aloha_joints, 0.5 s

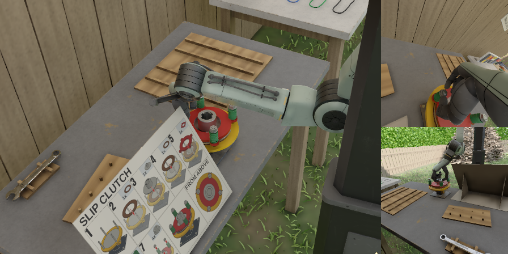R joints -96 16 85 -33 -84 63, 119 566 141, 0 -1 -100, 85 53 -1, 12, tips 22 35 129, 23 78 131, 8 52 89, -13 48 80. Torso joints 833. Base. Camera -866 82 1149, 66 31 -69, 37 -93 -6
[-1.682, 0.277, 1.477, -0.575, -1.469, 1.099, 0.10, 0.022, 0.035, 0.129, 0.023, 0.078, 0.131, 0.008, 0.052, 0.089, -0.013, 0.048, 0.080, 0.833, 0.000, 0.000, 0.000]

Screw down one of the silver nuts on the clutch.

[-1.540, 0.172, 1.619, -0.220, -1.182, 0.365, 0.10, 0.022, 0.034, 0.129, 0.023, 0.079, 0.130, 0.008, 0.053, 0.089, -0.013, 0.048, 0.079, 0.833, 0.000, 0.000, 0.000]
